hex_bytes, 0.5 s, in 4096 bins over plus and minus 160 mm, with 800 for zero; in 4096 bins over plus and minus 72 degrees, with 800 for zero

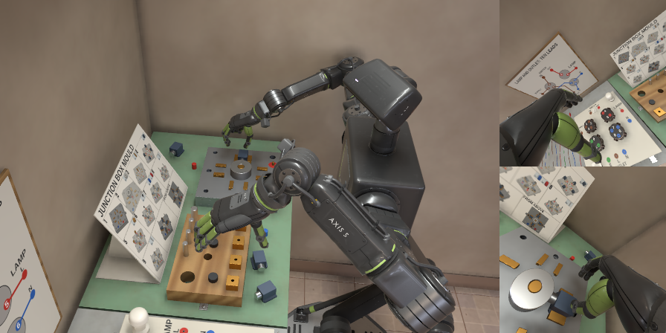R -14 1055 1417, -11 99 2, -99 -11 13, 48, tips 15 16 125, 23 78 125, 7 78 126, -10 40 66, -22 39 59. L -11 701 634, 0 100 0, 100 0 -10, 96, tips 15 12 123, 21 -106 124, 4 -106 125, -13 -107 122, -28 -104 102. Base. Camera 1173, 2 63 77, 100 -3 0

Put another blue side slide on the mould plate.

6ABE398CE7E67F08C77FD8008008008008008008008008008008008008008008008037F0803800800800000800800800800800800800800800800800800800800800800800800
